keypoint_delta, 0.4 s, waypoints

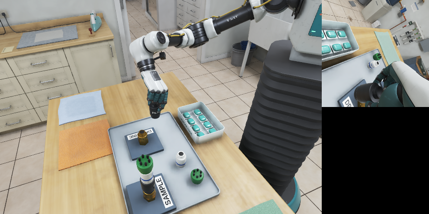R -45 500 615, -21 95 -21, 69 0 -72, 23, tips 15 19 124, 15 70 125, 7 43 65, -9 41 57, -21 41 52. Base. Camera 656, -3 64 77, 100 5 0

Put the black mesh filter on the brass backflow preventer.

R451495442510501490490501512t501519496i502482495m500501498r499501499l500501498 B500500500
